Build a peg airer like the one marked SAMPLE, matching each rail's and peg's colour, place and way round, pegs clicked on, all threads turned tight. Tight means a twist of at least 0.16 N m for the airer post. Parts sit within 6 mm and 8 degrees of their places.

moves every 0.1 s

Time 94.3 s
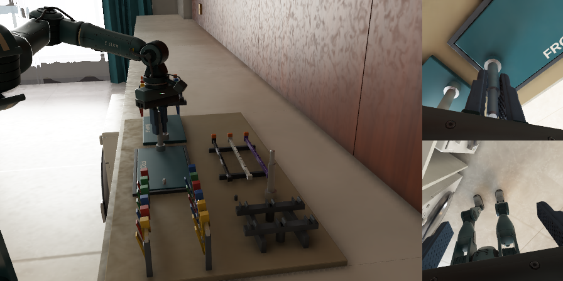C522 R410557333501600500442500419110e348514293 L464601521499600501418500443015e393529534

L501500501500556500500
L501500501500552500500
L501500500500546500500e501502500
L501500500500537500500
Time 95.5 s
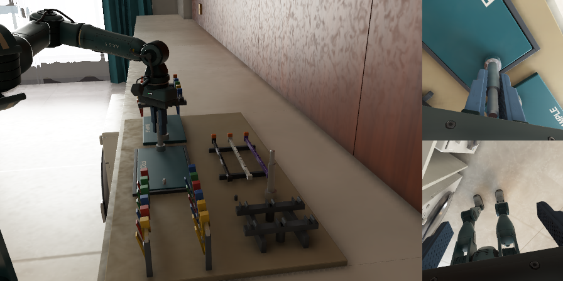C522 R410557333500600500442500419110e348514293 L464601521499600501427498569015e392530534

L500500500500507500500
L500500500500507500500
L500500500500508500500
L500500500500508500500
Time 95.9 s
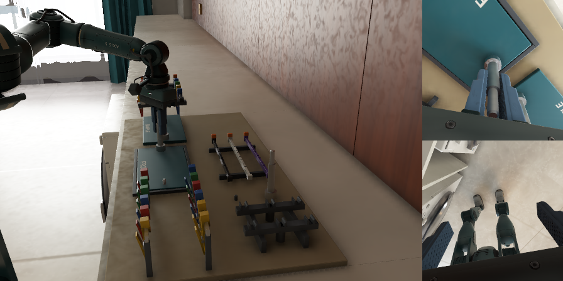C522 R410557333500600500442500419110e348514293 L464601521499600501435498576015e392530534

L500500500500507500500
L500500500500507500500
L500500500500508500500
L500500500500508500500
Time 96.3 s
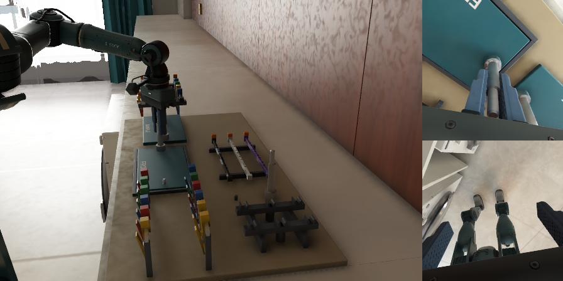C522 R410557333500600500442500419110e348514293 L464601521499600501442498582015e393530534

L500500500500508500500
L500500500500506500500e500503500
hold
hold
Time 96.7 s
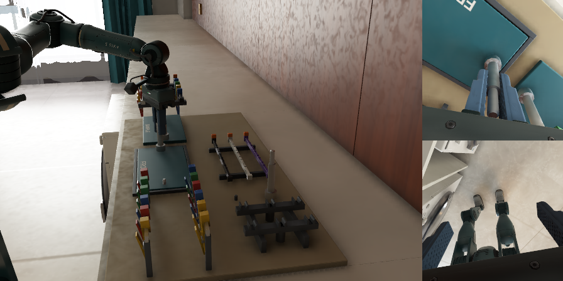C522 R410557333500600500442500419110e348515293 L464601521499600501448498586015e392531534

hold
hold
L499500500500501500521
hold
hold
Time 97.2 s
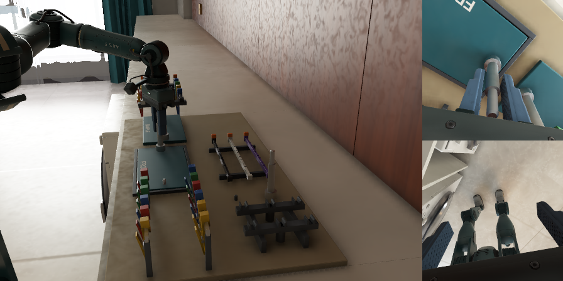C522 R410557333501600500442500419110e348515293 L464601521499600501449498586027e392530534

hold
hold
hold
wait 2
L500487500
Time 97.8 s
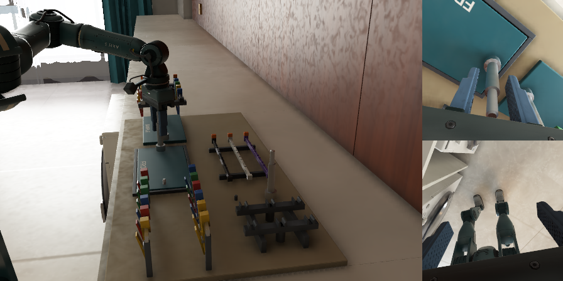C522 R410557333500600500442500419110e348515293 L464600521499600501449498586036e392530534

L500474500
L501461499e496497500
L503454497500499500500
L511460489500492500500
